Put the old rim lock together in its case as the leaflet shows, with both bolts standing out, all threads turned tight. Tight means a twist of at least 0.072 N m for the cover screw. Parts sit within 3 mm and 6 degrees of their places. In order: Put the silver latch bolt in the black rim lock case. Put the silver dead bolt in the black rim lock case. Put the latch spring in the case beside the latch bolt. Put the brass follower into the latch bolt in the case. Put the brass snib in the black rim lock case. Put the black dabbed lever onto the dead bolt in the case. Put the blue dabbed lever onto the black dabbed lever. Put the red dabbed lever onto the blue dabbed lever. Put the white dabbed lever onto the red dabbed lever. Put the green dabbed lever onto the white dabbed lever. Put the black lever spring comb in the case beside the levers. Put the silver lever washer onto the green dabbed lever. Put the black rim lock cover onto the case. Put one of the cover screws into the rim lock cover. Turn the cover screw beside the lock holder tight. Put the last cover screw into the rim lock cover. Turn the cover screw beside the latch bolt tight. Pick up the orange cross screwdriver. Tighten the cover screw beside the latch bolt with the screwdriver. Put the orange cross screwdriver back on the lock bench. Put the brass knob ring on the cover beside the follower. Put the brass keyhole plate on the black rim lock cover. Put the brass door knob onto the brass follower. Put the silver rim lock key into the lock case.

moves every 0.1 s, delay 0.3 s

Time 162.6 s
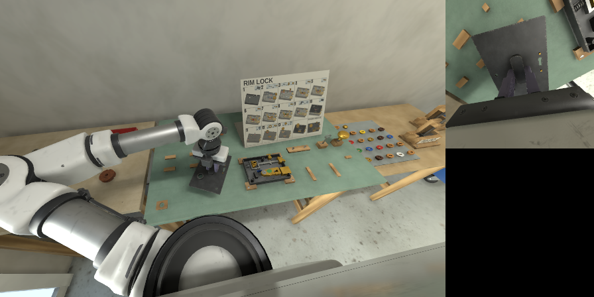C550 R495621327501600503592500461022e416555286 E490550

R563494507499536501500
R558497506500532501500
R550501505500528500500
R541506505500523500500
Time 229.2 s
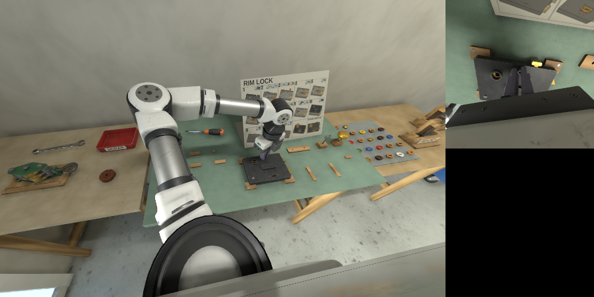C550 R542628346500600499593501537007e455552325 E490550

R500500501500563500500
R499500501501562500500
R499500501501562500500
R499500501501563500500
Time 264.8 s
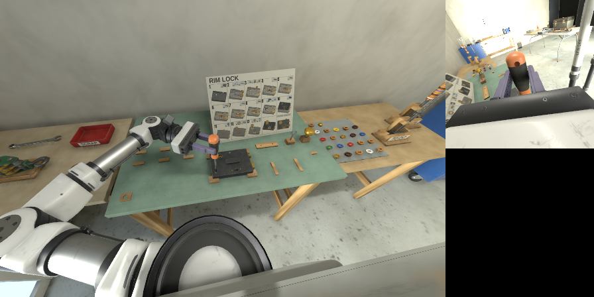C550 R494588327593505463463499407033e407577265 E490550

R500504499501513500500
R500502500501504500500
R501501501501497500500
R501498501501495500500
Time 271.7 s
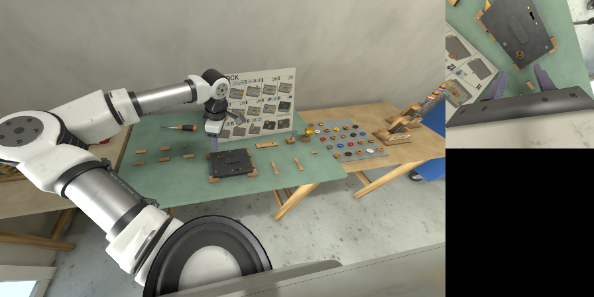C550 R494606345500600500479500402058e422546291 E490550

hold
hold
hold
B500498500
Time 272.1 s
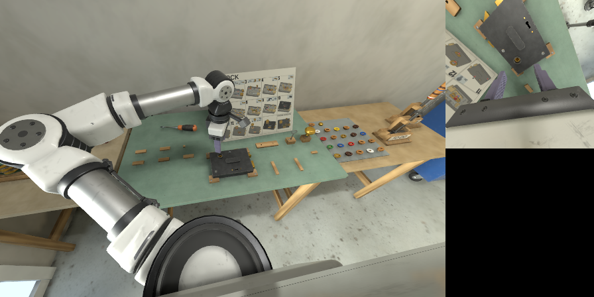C550 R495606344500600500478500402058e422547291 E490550

B500494500
B500488500
B500483500
B499478500
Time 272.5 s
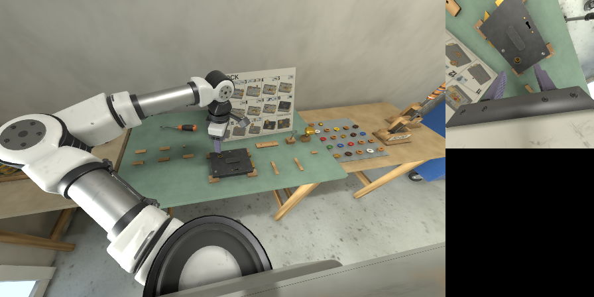C550 R495606344501600500478500402058e422547291 E490550

B499474500
B499470500
B500466500
B499463500
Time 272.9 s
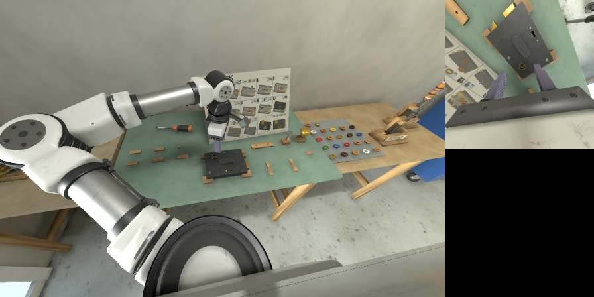C550 R495606344501600500478500402058e420547291 E490550

B499460500
B499458500
B499455500
B499454500
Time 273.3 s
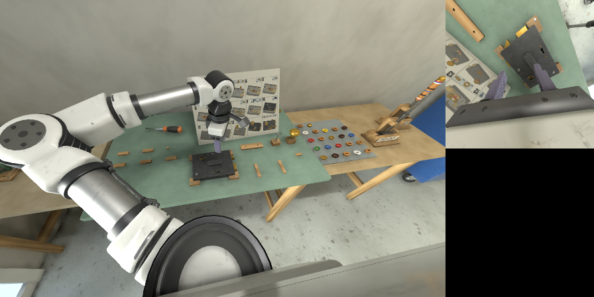C550 R495606344501600500478500402058e420547291 E490550

B499453500
B499453500
B499453500
B499454500
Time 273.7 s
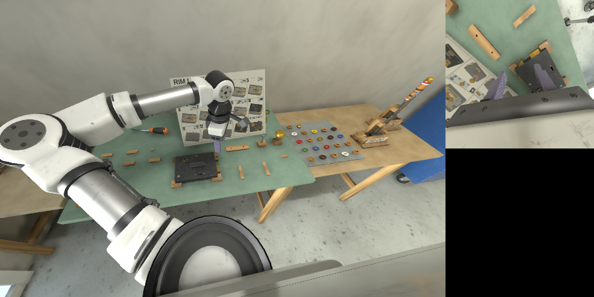C550 R495606344500600500478500402058e422547291 E490550

B499455500
B499457500
B499460500
B499463500
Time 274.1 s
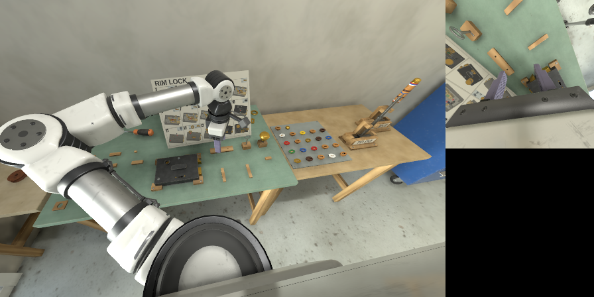C550 R495606344500600500478500402058e422547291 E490550

B499466500
B499469500
B500473500
B500478500
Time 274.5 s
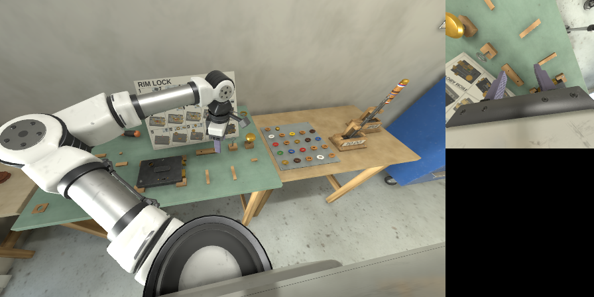C550 R495606344500600500478500402058e422547291 E490550

B500483500
B499487500
B500492500
hold
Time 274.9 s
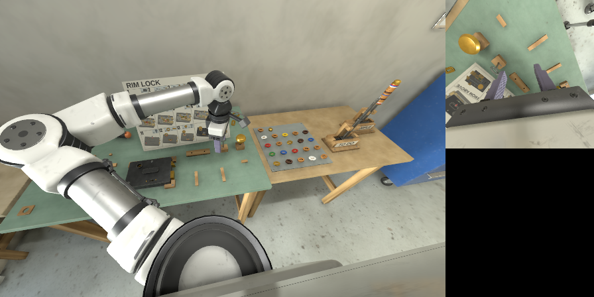C550 R495606344500600500478500402058e421547291 E490550

hold
hold
hold
hold
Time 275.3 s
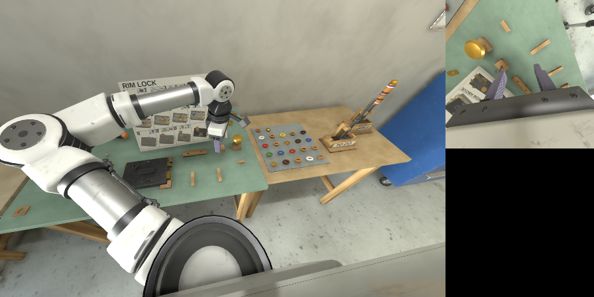C550 R495606344500600500478500402058e422547291 E490550

hold
R507500509500502501500
R515500520501503502500
R525501534501505504500
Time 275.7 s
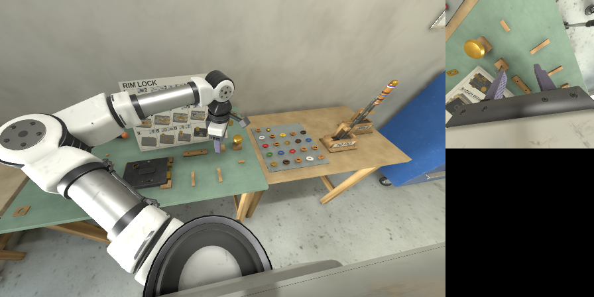C550 R495606344500600500478500402058e422547291 E490550

R531501544501507505500
R535501550502509505500
R535501553502509505500
R531502555503508505500
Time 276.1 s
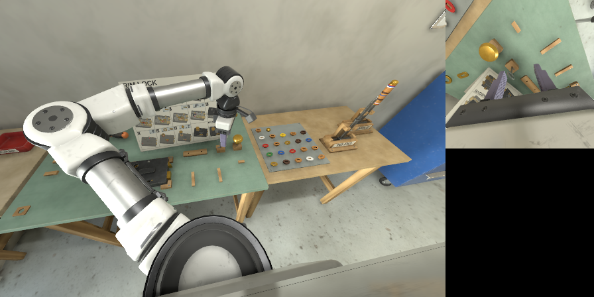C550 R505607359495600501470499405058e432546304 E490550

R528504558503508505500
R521506560503508505500
R515507562503509505500
R506509564504508505500
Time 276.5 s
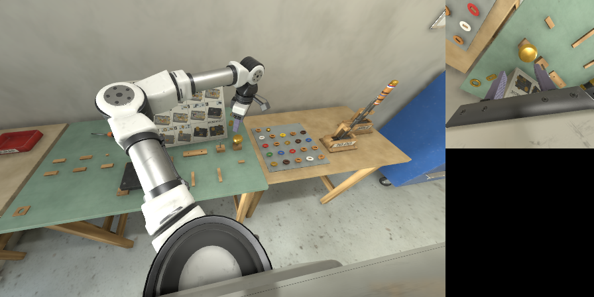C550 R517608381488599505459499409058e451547321 E490550

R500511564504508504500
R493513561503507504500
R489515557503506504500
R488516549503505503500
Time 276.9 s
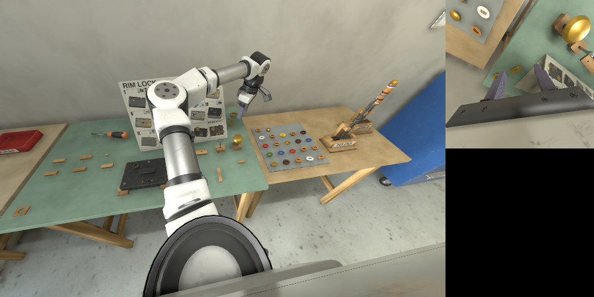C550 R520611403483598509450499413058e469552331 E490550

R489517541503504502500
R489521531
R490525524501502501500
R491525517
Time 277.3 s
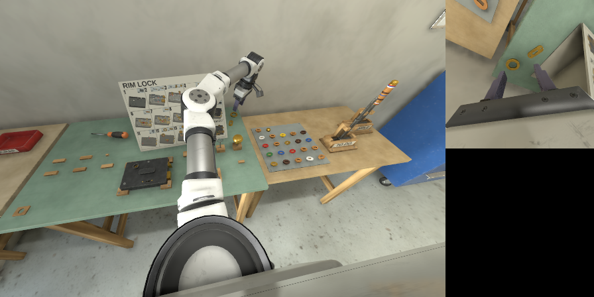C550 R515618424479597513444499417058e484560336 E490550

R493520510
R496511504
R499504501
hold
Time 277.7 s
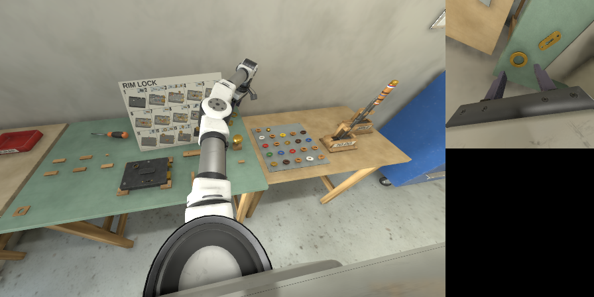C550 R512626430479597514443499418058e492567337 E490550

hold
hold
R500507500
R500514500501500500500
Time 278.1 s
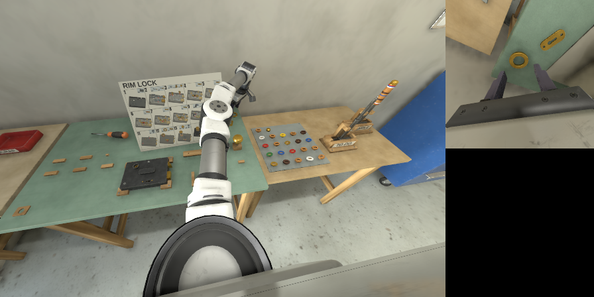C550 R512627430479597514443499418058e492567337 E490550

R499517500
R499514500
R499510500
R500508500
hold
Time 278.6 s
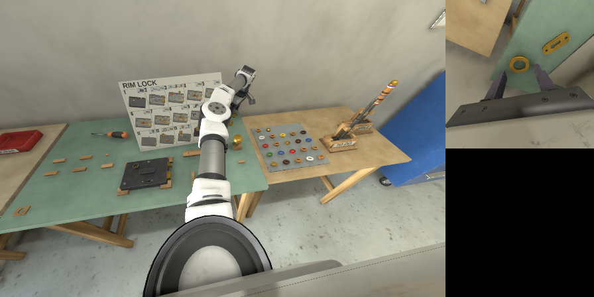C550 R512633430479597515443500418058e491570337 E490550

hold
hold
R500500500500499500460
R500500500500499500460
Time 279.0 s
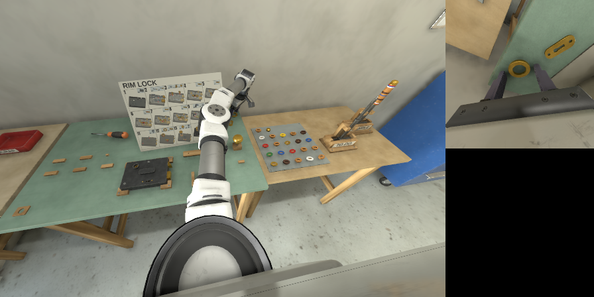C550 R512635430479597515443500418058e491571337 E490550

R500500500500500500460
R500500500500500500460
R500500500500500500490
R500500500500500500490
R500500500500500500490
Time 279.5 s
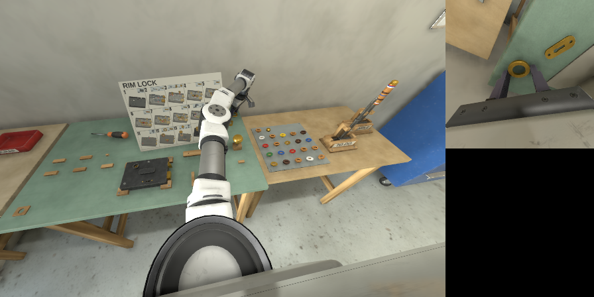C550 R512635430479597515443500418043e491571337 E490550

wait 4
R502489499
R505477495
R509465484
R512461470
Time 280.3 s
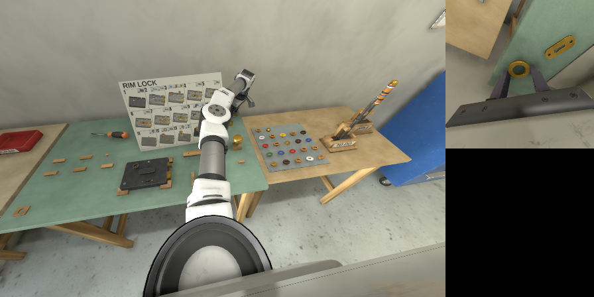C550 R512634430479597515443500418043e491570337 E490550

R514464454
R514471443
R513477437
R512480435499500500500
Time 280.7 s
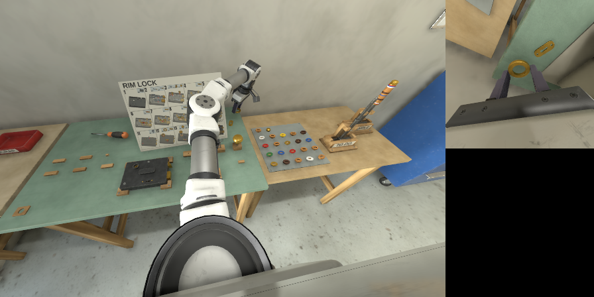C550 R516620419479596515443501418043e479559335 E490550

R506482434
R499484434
R485487437499500500500
R473491441
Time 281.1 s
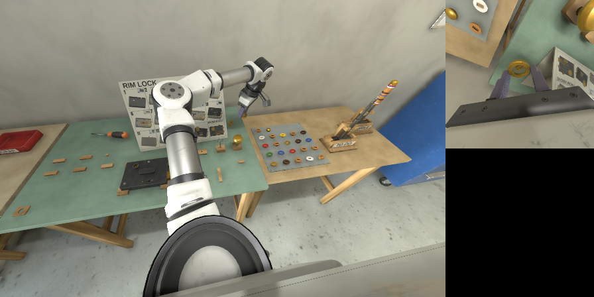C550 R521610391479596516443501418043e464548328 E490550

R458496449e448502468
R448499457e445513465
R441503467e447513460
R437504473e452506454
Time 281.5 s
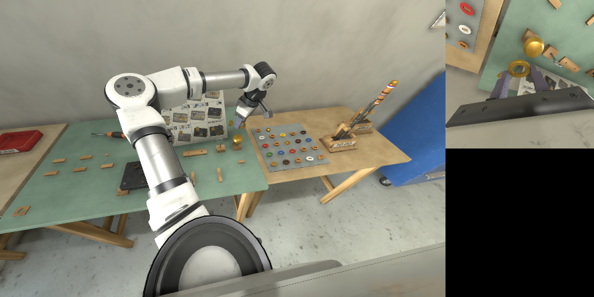C550 R511607371479596516443501418043e446543316 E490550

R436505477
R435506480500500501500
R434507481
R435507481
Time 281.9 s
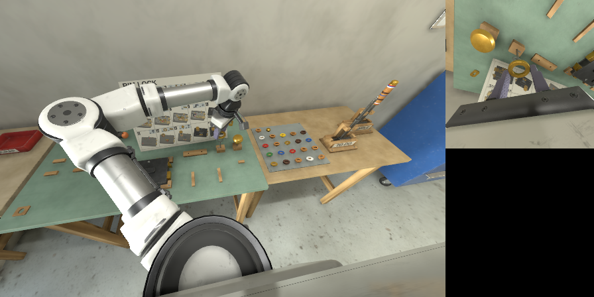C550 R487609359479597515443501418043e426547298 E490550

R435506480
R435506480
R435506480
R435506481
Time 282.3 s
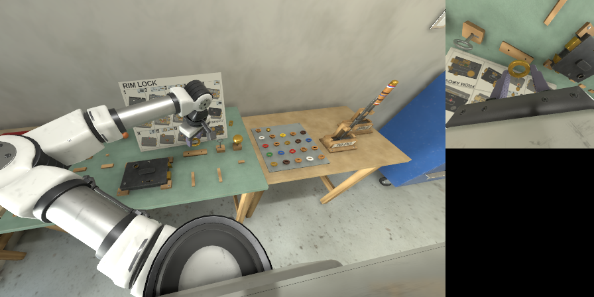C550 R461612351479597515443501418043e413550275 E490550

R435506481
R436507481
R441508482e497513461
R447509484e499513470
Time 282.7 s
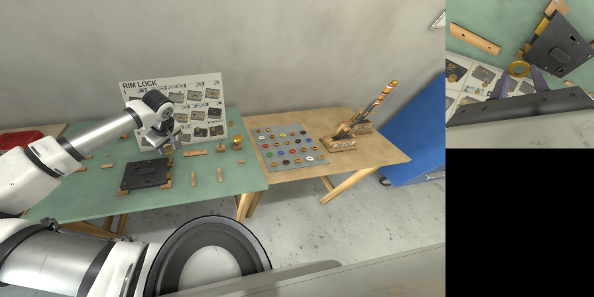C550 R432614341479597515443501418043e408554252 E490550

R456511487
R464513489
R477515493
R487516496
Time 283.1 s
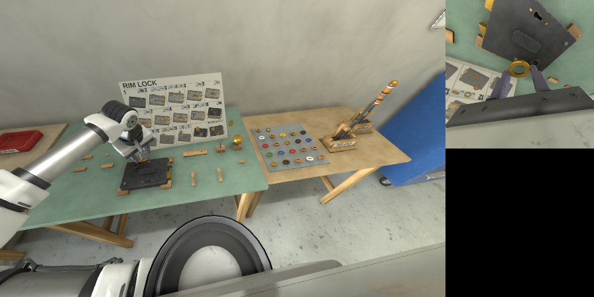C550 R412618335479597515443501418043e407559238 E490550

R495511499
hold
R500500500
hold
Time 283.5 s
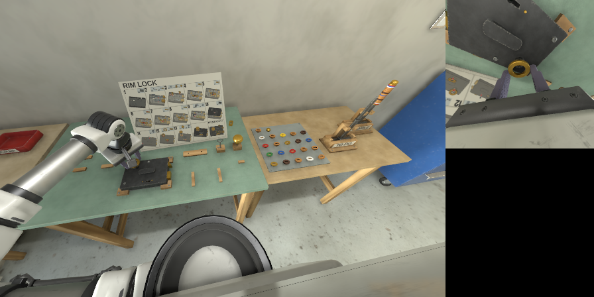C550 R407624333479597515443501418043e407562235 E490550

hold
R502503499499499500500
R503506498499499499500
R502507499
R500506500
hold
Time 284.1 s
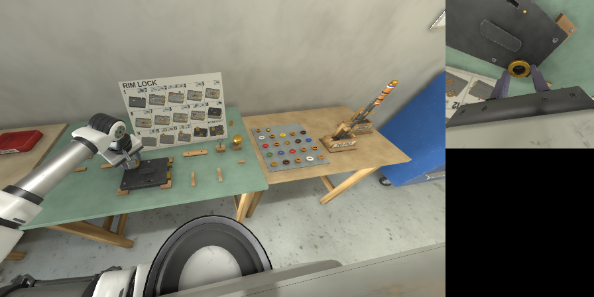C550 R408624333479597514444500417043e407562236 E490550

hold
hold
R501502500
R500504500
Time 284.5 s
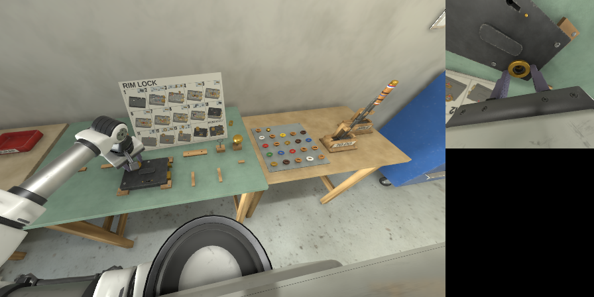C550 R408626333480597514444500417043e407563236 E490550

R500504500
hold
hold
R500500500500500500510
R500500500500500500507
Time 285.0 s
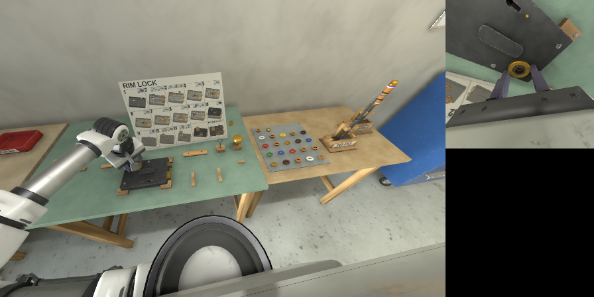C550 R408627333480597514444500417043e406564236 E490550

hold
hold
hold
hold
hold
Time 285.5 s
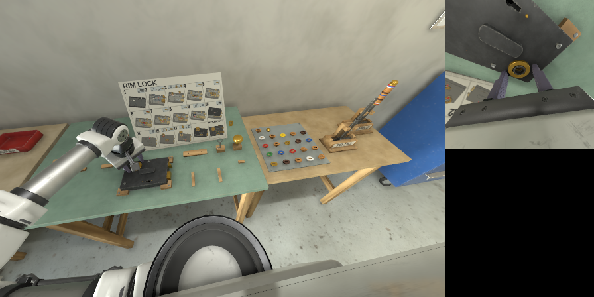C550 R408628333480597514444500417050e406564235 E490550

hold
R500489500500500500511
R503478500
R517472504500499500500
R533473508500497501500
R550479513500496501500
R561486516500495501500e501487538
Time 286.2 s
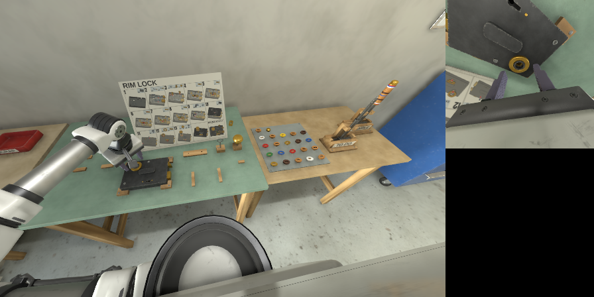C550 R410621334480597514444501417061e407560236 E490550

R566491518500494501500
R567493518501494501500
R567494517501494500500
R567494517501494500500
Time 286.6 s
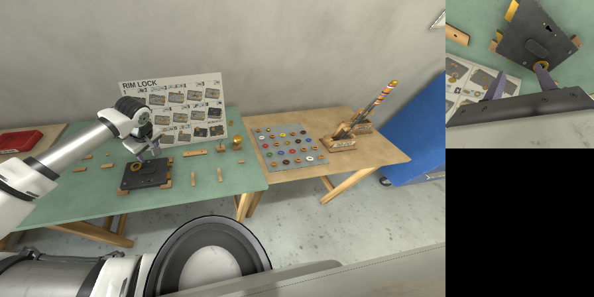C550 R436613341476596513451499413061e408554250 E490550

R567493517500494501500
R567493518500495501500
R567494517500495500500
R567494517501494500500e536493560
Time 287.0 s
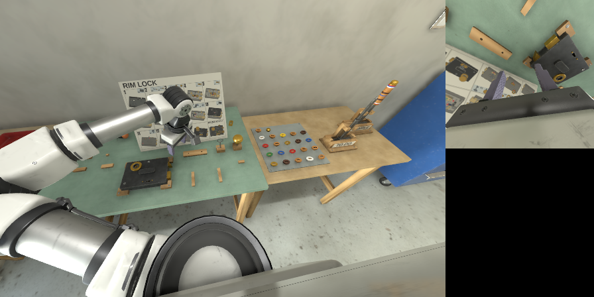C550 R462611348474596511458499409061e413548274 E490550

R567494517501494501500e542494559
R567493519501494501500
R565494522500494501500
R563496526500494500500
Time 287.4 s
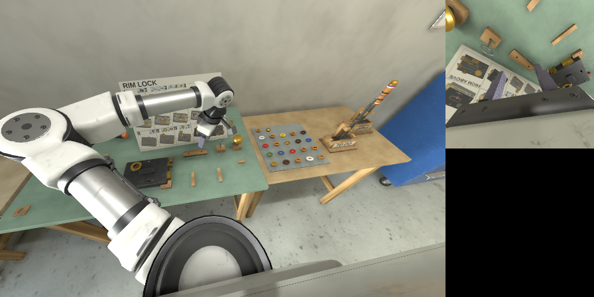C550 R489608355471595510466499406061e427544298 E490550

R556499536500494501500
R548502546501494501500
R530507556501494501500
R511512562501495500500
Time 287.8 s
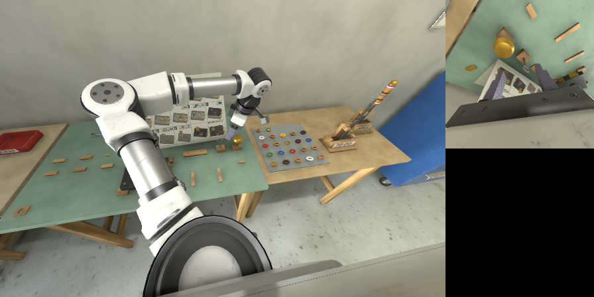C550 R511607365469595507473499404061e449543318 E490550

R493516565501495500500
R484518562501496500500
R481519554
R481520544501499501500
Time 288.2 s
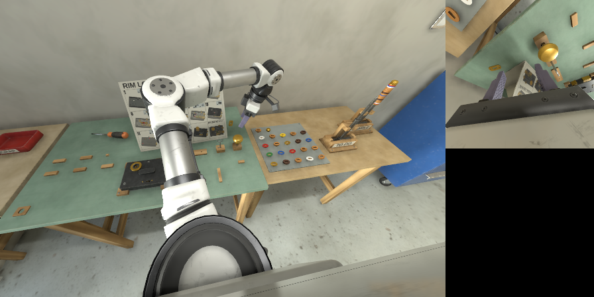C550 R517612392467594505482499402061e467549329 E490550

R482523534501499501500
R482526525
R485526515
R488522507501500500500
